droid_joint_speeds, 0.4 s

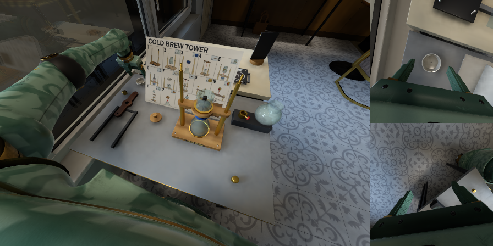R joints 146 71 -119 99 -118 123 -80, 477 -432 277, -1 -1 -100, -90 44 1, 98. L joints 87 45 -73 38 102 -81 23, 670 524 62, 25 4 -97, 15 -99 0, 81. Torso joints 210. Base. Head 22 57. Camera 190 27 509, 51 21 -84, 38 -92 0

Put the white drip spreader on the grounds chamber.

[0.00, 0.00, 0.00, 0.00, 0.00, 0.00, 0.00, 0.11, -0.02, -0.02, 0.00, -0.04, -0.01, 0.03, -0.03, 0.26, 0.000, 0.000, 0.000, 0.000, 0.00, 0.00]
